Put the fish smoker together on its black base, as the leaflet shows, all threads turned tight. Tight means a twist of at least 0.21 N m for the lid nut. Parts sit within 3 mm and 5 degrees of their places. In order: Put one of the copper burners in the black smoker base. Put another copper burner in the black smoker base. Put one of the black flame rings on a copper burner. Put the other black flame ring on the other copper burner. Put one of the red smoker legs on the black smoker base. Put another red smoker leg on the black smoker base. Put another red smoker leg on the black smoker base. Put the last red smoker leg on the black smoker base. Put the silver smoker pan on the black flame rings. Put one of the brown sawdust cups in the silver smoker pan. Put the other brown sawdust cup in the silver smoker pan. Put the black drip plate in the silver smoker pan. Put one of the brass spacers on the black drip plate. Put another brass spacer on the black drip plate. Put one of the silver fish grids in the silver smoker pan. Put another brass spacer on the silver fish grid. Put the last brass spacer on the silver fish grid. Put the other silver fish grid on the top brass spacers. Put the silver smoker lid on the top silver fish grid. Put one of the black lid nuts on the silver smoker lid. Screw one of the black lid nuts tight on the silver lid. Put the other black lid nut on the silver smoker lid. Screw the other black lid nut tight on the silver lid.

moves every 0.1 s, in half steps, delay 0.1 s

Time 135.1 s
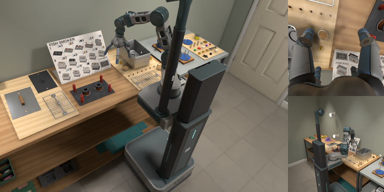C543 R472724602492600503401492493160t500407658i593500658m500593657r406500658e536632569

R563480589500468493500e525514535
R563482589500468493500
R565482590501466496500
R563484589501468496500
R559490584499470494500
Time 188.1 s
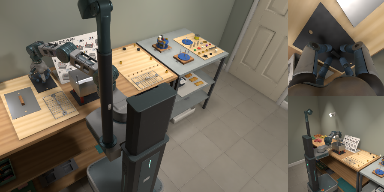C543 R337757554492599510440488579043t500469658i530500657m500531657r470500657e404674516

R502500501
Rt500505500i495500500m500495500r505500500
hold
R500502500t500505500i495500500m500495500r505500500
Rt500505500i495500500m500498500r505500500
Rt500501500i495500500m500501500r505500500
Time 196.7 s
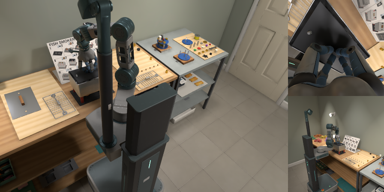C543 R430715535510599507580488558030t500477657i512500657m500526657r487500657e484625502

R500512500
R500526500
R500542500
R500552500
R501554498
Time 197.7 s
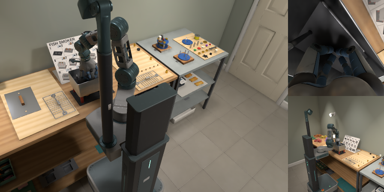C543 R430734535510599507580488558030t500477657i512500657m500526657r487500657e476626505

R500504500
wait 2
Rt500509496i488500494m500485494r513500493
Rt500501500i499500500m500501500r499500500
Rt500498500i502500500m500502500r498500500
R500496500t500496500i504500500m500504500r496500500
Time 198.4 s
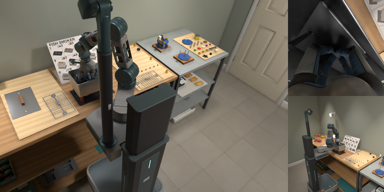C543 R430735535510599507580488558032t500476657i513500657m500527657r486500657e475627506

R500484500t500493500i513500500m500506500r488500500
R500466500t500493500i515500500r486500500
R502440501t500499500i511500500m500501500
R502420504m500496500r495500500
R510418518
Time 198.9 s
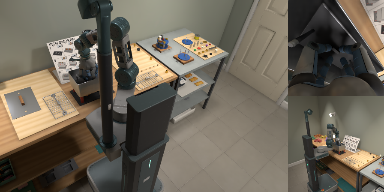C543 R430728535510599507580488558045t500469657i527500657m500533658r473500657e479626504

R516430534500502500500
R518454538
R515476531500502500500
R508492517
R503498507500500500500
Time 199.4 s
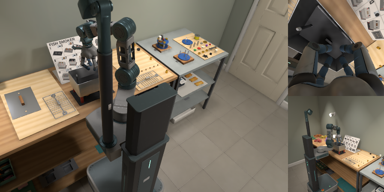C543 R434713542509599507581489557039t500471657i529500657m500529658r471500657e486625502

hold
hold
Rt500500501i501500500m500501500r499500500
Rt500491504i513500504m500509503r487500504
Rt500473506i544500505m500530506r456500505
Rt500451503i571500495m500545504r428500494
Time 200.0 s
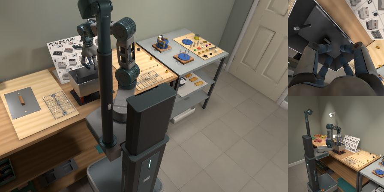C543 R434712543509599507581489557043t500469659i532500658m500531658r468500658e486625502

Rt500450497i576500479m500553497r424500479
Ri554500476m500539494r446500476
Rt500483495
Ri512500491r488500491
Ri505500496r496500497
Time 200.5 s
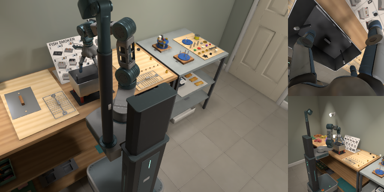C543 R434712543509599507581489557160t500410658i619500642m500591659r381500642e486625502

R500498500t500505500m500495500r497500498
R505490510t500512500i501500499m500489500
R513480525t500512500m500489500
R526472548501502503500t500511499m500490499
R539472568499504504500t500511500m500490500
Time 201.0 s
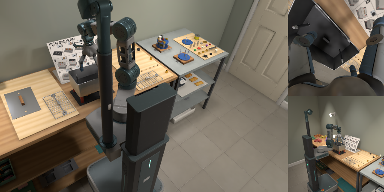C543 R435710545509599507581489557147t500418658i624500638m500583658r376500638e486625503

R549486582498506506500t500512500m500489500
R554504590498506506500t500512500m500489500
R557514592499504504500t500512500m500489500
R560514591501504506500t500512500m500489500
R559514589501506506500t500512500m500489500e514514548
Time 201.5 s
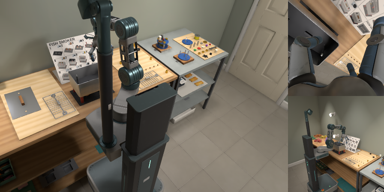C543 R448708566505600505584494554112t500436657i624500638m500568658r376500638e488626509

R558516590500506507500t500512500m500489500
R555528588498504506500t500512500m500489500
R549538586499504504500t500512500m500488500
R544550583501504506500t500512500m500488500
R541558579501504506500t500512500m500487500
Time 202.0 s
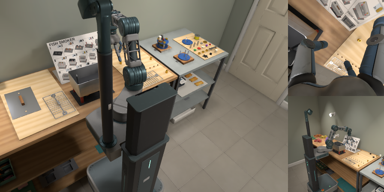C543 R463714590500600503586499551077t500456658i624500638m500551658r376500638e491631524

R537564579499504504500t500512500m500487500
R530568579499504504500t500511500m500487500
R523576575502504504500t500506500m500487500
R519580567502504504500t500503499m500495498
R512578563501504503500t500509497i496500503m500488495r502500502
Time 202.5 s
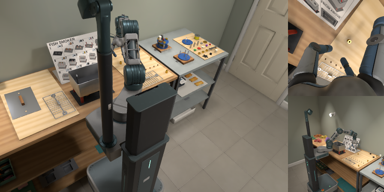C543 R472732611496600502588503548040t500473658i624500638m500532658r376500638e491644543

R510572559501504503500t500503499i499500500m500495498r501500500
R504562548t500506498i497500503m500489497r502500502
R502548537t500509496i496500503m500484494r506500505
R497534522502500501500t500496502i502500498m500503503r499500499
R497522512i503500497m500508504
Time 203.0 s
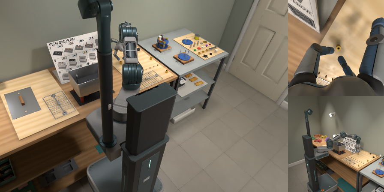C543 R475749625494600502589505545017t500482654i621500641m500518653r379500640e490661557

hold
hold
hold
hold
R498510499
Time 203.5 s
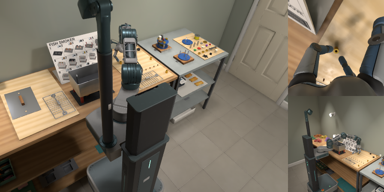C543 R475752627493600502589505545031t500475658i623500638m500525657r376500638e490664558

R497518501
R497524501
R500524500e504514501
R501520498
R500512500
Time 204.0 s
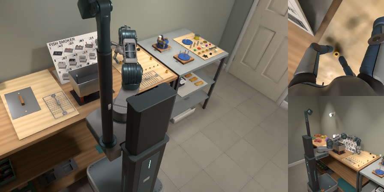C543 R474757626493600502589505545031t500475658i623500638m500525657r376500638e490666559

R497506501
hold
hold
hold
R500500500t500505500m500496501
R500502500
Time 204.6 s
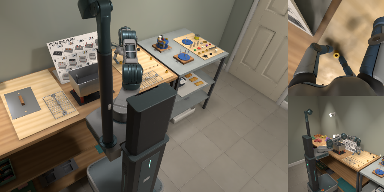C543 R474759627493600502589505545031t500475658i623500638m500525657r376500638e490667559

Rt500506500m500495500
Rt500506500m500494500
Rt500506500m500494500
Rt500506500m500494500
R500496500t500502499m500498499
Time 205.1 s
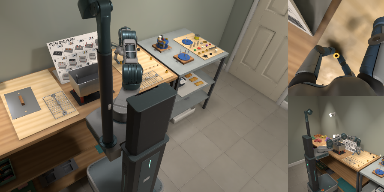C543 R474759627493600502589505545015t500484658i623500638m500518658r376500638e490667559

R500492500t500506496i499500501m500489494r502500502
R501480498t500512493i496500503m500481489r506500505
R501464496t500515492i494500505m500476486r507500506
R503438481500496500500t500514492i493500505m500477487r507500505
R506414461500490500500i493500505r507500505
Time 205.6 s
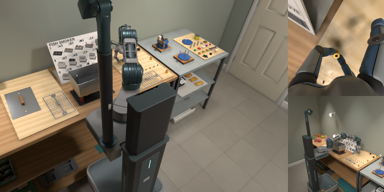C543 R474753626493600502589505546012t500486657i619500642m500517657r382500643e490665558

R508400451501486498500i493500505r507500505
R506400447501482498500r507500505
R500412441498478499500t500513493i495500504r507500505
R498428430498476499500i495500504m500477486r507500504e519444438
R492446414498470499500i494500504r507500504e520446429
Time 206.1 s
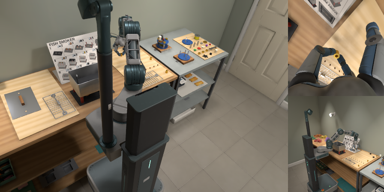C543 R476729612494600503581504559012t500486657i611500648m500517657r392500650e494645545

R484458399498464499500i493500504r508500504e515446422
R470464395498462499500i492500504r507500504e509452420
R459466397497462498500e506460425
R452466402497462498500i495500503e501468432
R444464406498462499500
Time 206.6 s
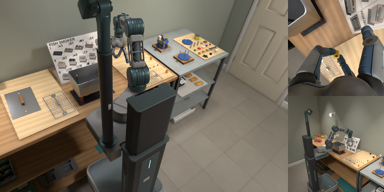C543 R469718586495600501558502582012t500486657i601500653m500517657r402500656e498632524

R436464411498462499500i497500502r501500500
R431466415498462499500
R425472418497460498500
R421478420498460499500
R418482421498460499500
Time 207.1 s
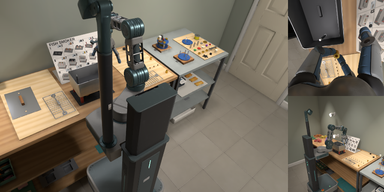C543 R451710563496600499526502597012t500486657i598500656m500517657r403500656e496626509

R419484423497462501500
R418484425497462501500
R419484423497462501500
R420486422498462499500
R424486422498462499500
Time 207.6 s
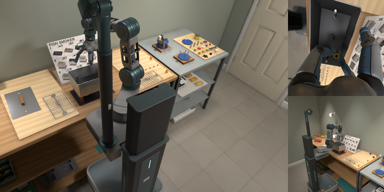C543 R429706542497600497491503600012t500486657i598500656m500517657r403500656e490625505

R429488423499462502500
R436492425499466502500
R453508436497474501500
R467524452497482501500
R483528475
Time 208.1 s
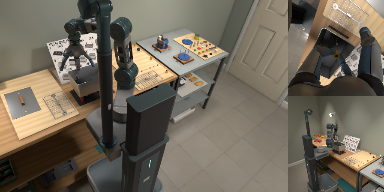C543 R413705524499600495462504592012t500486657i598500656m500517657r403500656e481625503

R493522488
hold
hold
hold
R500500500
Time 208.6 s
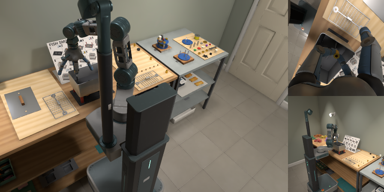C543 R412709521498600495460504592012t500486657i598500656m500517657r403500656e479625503

hold
hold
R501506498505500503500
R503512499510500507500
R503514499508500505500
R500512500
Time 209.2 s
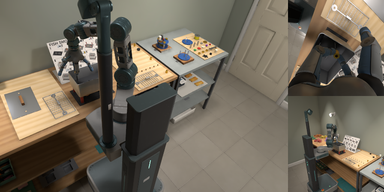C543 R412711521496600499460499592012t500486657i598500656m500517657r403500656e480625502

R500510500
R500510500
R500508500
R500508500
hold
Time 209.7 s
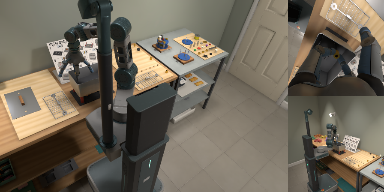C543 R412713521495600500460498592012t500486657i598500656m500517657r403500656e480625502

hold
R500500500t500512494m500476486
hold
R500502500
R500514500
R500528500
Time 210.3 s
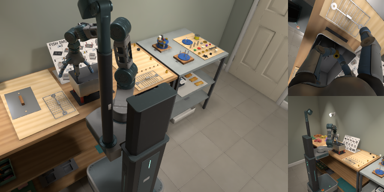C543 R412714521495600500460498592012t500486657i598500656m500516657r403500656e480625502

R500546500
R500558500e483512511
R500560500
R501558498
R498550499
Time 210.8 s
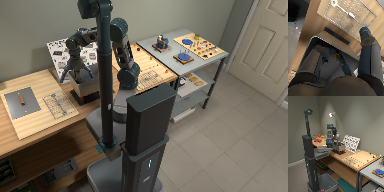C543 R412726521495600500460498592012t500486657i598500656m500516657r403500656e476627504

R500538500
R503524499
R501516498
hold
hold
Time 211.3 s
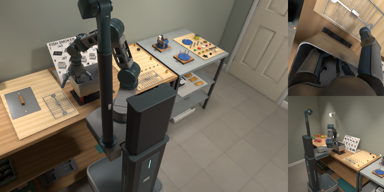C543 R412736521495600500460498592012t500486657i598500656m500516657r403500656e471629505

Rt500509495m500482489
R500500500t500503499m500494497
Rt500499500m500501500
R500496500t500497500m500503500
R500484500t500495500m500504500
R500466500t500491500i513500493m500507500r488500493
R500442500i515500491m500505500r485500492
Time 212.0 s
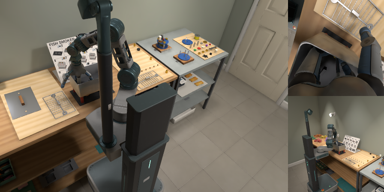C543 R412734521495600500460498592019t500482657i598500656m500520658r403500656e472628505

R500420500t500496500i518500489r481500488
R500410500i514500490r485500490
R503410502i511500491r489500492
R517420511i507500494r493500494
R535432520
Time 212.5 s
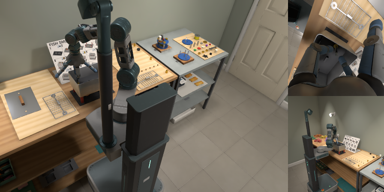C543 R412714521495600500460498592030t500476657i620500642m500525658r380500642e481625502

R562452533i502500498r498500498
R582474546499502497500
R593494551r499500499
R597506553499502497500
R597510553499502497500
